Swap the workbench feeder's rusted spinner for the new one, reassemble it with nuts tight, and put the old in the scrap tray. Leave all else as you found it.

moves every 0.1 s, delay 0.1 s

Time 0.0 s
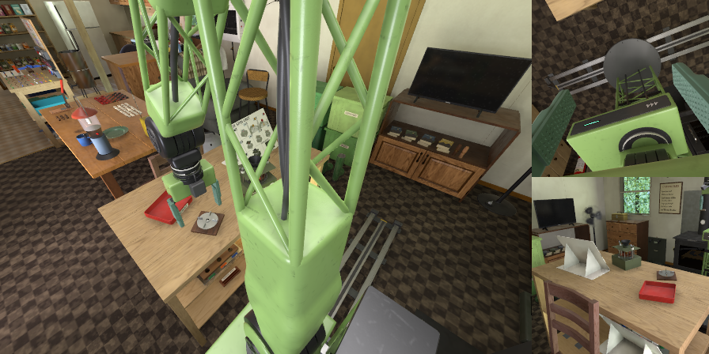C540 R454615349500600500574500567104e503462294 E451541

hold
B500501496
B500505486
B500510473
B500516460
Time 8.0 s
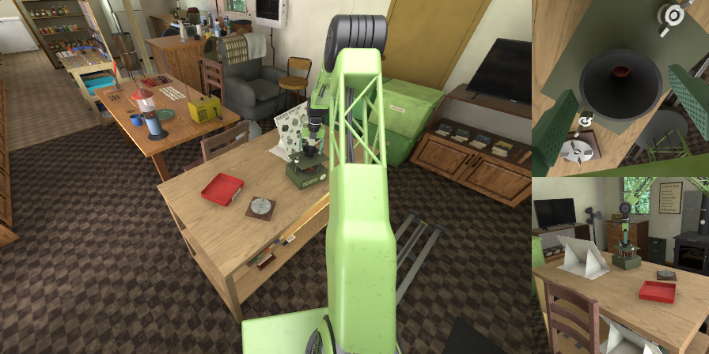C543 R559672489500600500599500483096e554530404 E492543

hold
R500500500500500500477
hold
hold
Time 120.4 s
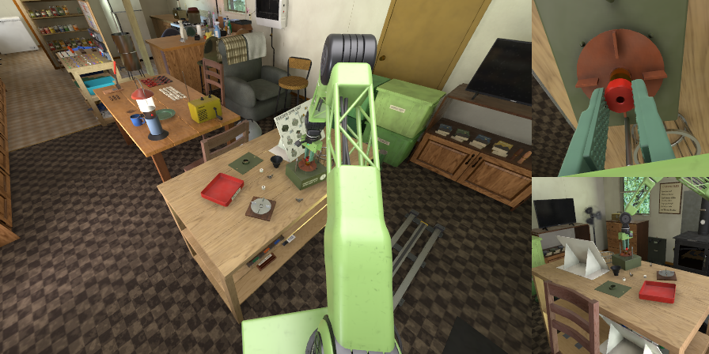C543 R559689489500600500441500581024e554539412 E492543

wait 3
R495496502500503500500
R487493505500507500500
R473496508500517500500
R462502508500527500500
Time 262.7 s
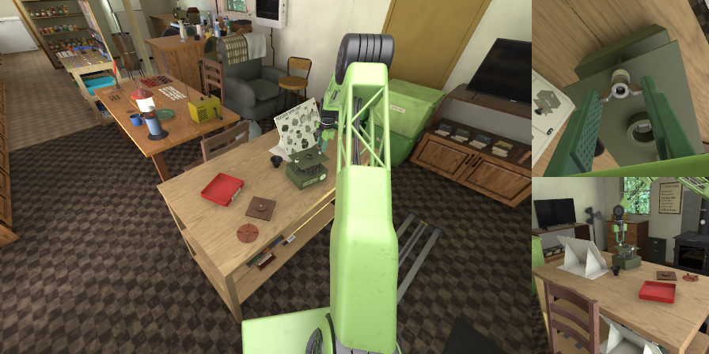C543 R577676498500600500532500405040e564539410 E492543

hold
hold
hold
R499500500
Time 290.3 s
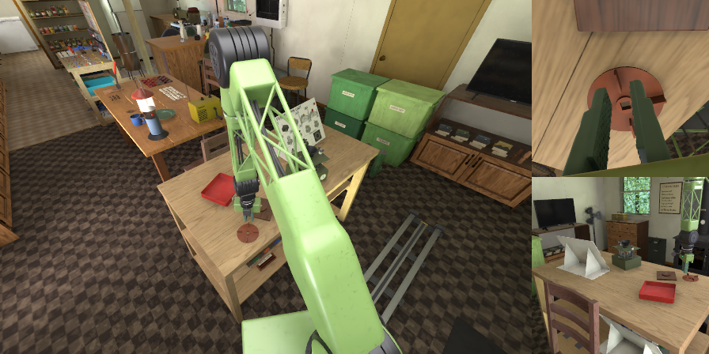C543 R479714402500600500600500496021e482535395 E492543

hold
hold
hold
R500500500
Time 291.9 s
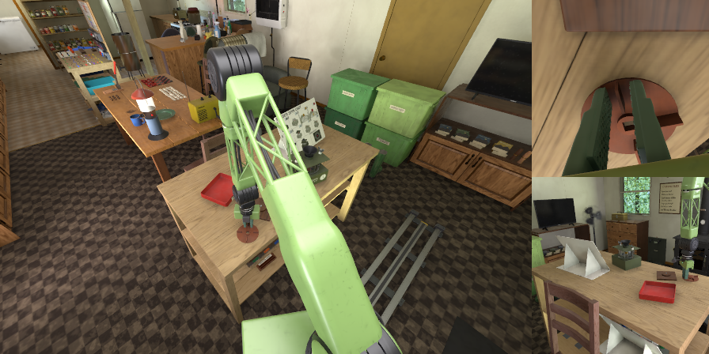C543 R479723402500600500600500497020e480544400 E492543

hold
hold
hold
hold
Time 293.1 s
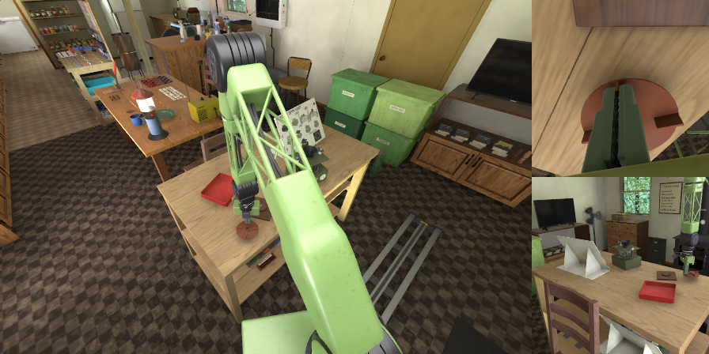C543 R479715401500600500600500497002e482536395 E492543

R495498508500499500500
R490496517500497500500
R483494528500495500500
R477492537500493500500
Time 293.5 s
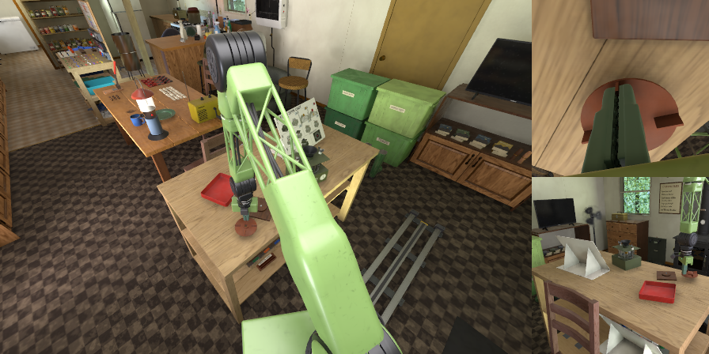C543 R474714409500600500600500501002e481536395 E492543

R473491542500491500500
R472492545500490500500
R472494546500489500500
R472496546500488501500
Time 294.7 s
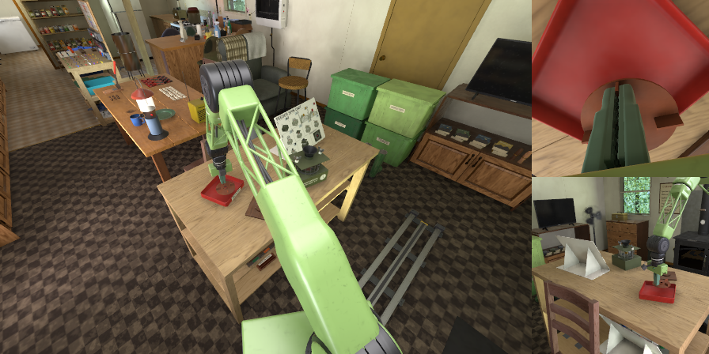C543 R439710465500600500589500546002e472555403 E492543

R494500509
R498500503500499500500
R500499500
hold
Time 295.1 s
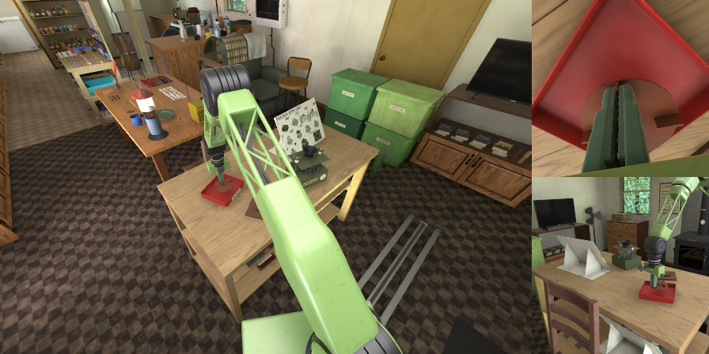C543 R438710468500600500588500547002e472557404 E492543

hold
hold
R500508500
R500517500
R500523500
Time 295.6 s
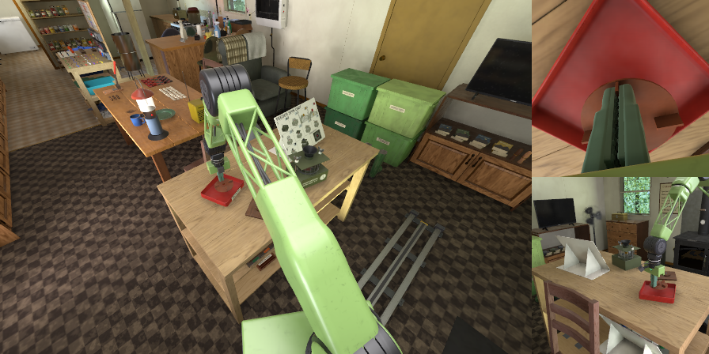C543 R438712468500600500588500547002e471559405 E492543

R500523500
R500518500
R500512500500500500514
R500505500
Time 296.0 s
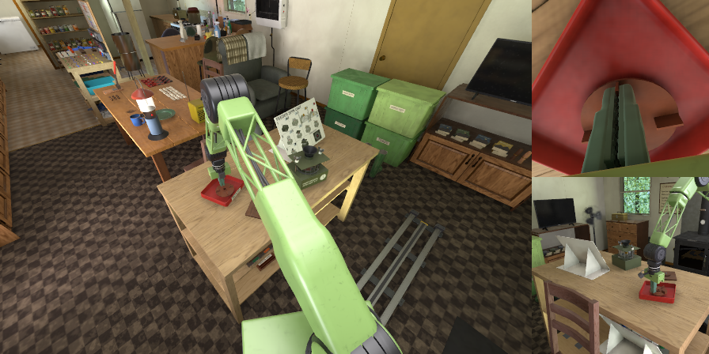C543 R438721468500600500588500547002e470565407 E492543

R500501500
hold
hold
hold
R500492500
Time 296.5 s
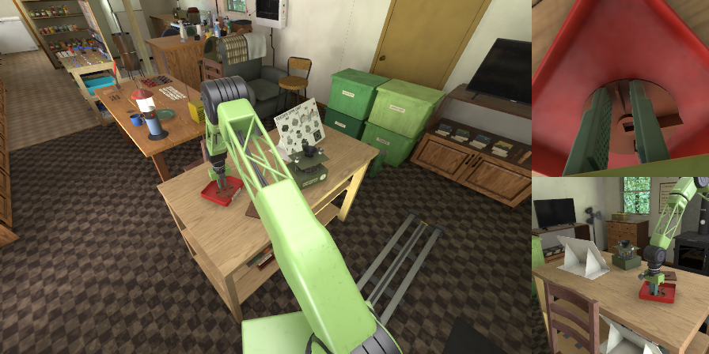C543 R438722468500600500588500547020e470565407 E492543

R500483500
R501471499
R501463498500500500540
R503456493500500500540
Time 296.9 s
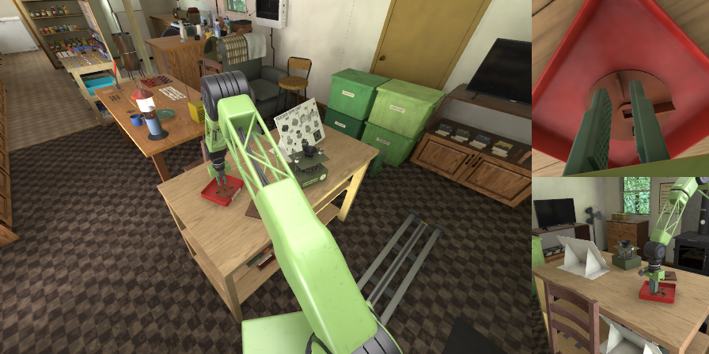C543 R438712467500600500588500547020e472556403 E492543

R507455487500500500540
R510457482500500500540
R512459478500500500540
R512459477499500500540
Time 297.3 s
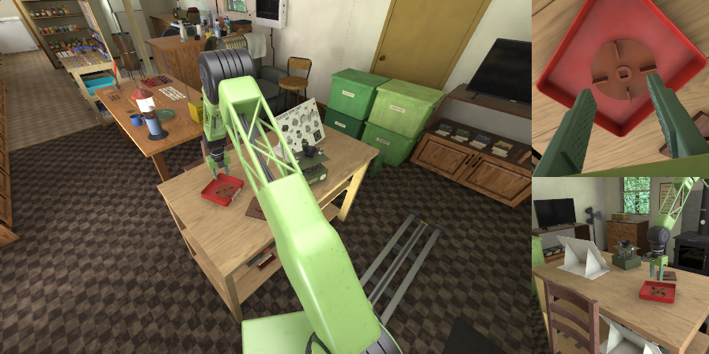C543 R441693461500600501588500547067e477538394 E492543

R512459477499500500530
R512463478
R510467480
R507475486
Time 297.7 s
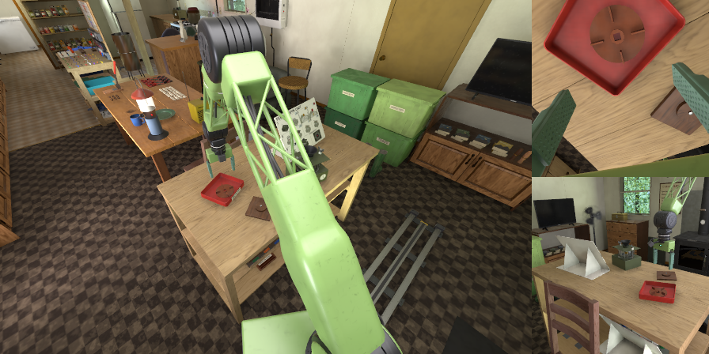C543 R446676451499600500588500547104e482523384 E492543

R505484491
R503493496
hold
hold
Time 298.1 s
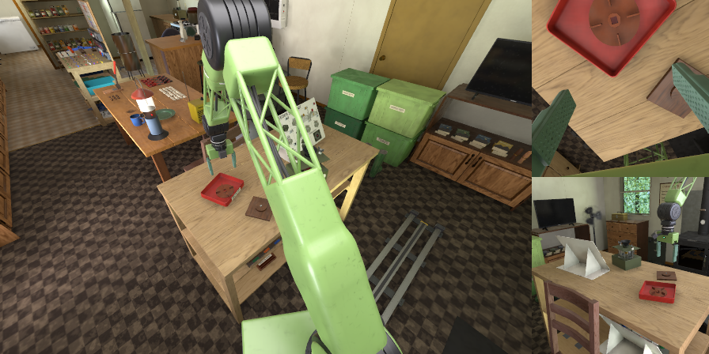C543 R448670448500600500588500547104e484519381 E492543

hold
hold
hold
hold
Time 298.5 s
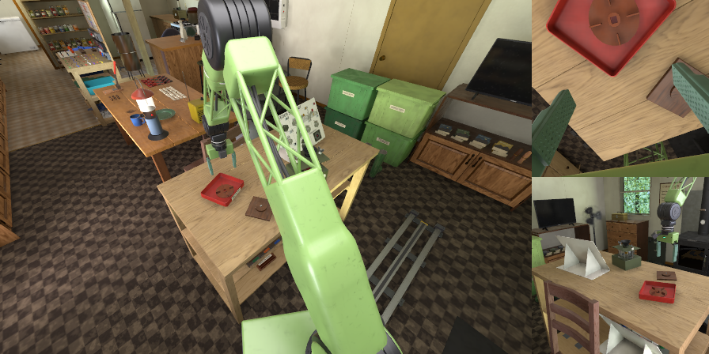C543 R448670448500600500588500547104e484519381 E492543

hold
hold
hold
hold
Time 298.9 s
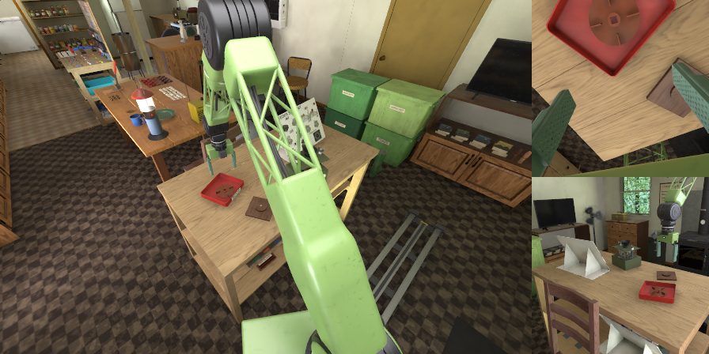C543 R448670448500600500588500547104e484519381 E492543

hold
hold
hold
hold
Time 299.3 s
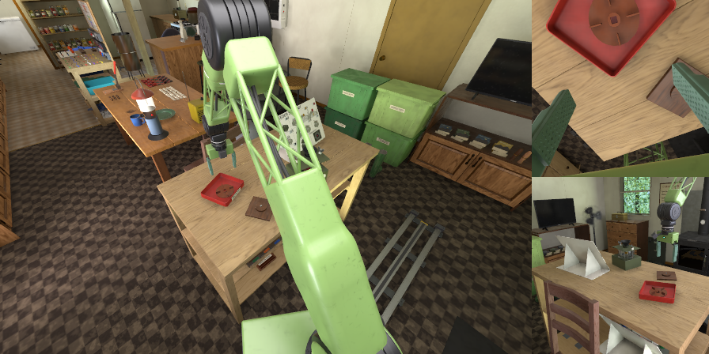C543 R448670448500600500588500547104e484519381 E492543

done
